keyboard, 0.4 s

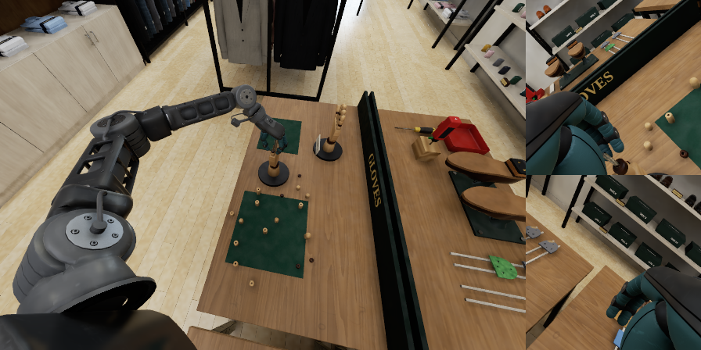R 484 398 -280, 0 100 1, 100 0 -6, 56, tips 15 11 124, 24 82 125, 6 82 125, -10 41 66. L 39 567 502, 5 100 -2, -95 5 31, 26, tips 16 -26 124, 24 -67 125, 7 -67 125, -10 -41 59. Base. Head 53 56. Camera 1521, 0 83 56, 100 0 0

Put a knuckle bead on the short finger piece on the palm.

L> a2 r24 s1 j1 thumb 0 -1 1 index 0 2 1 middle 0 1 0 ring 0 0 6
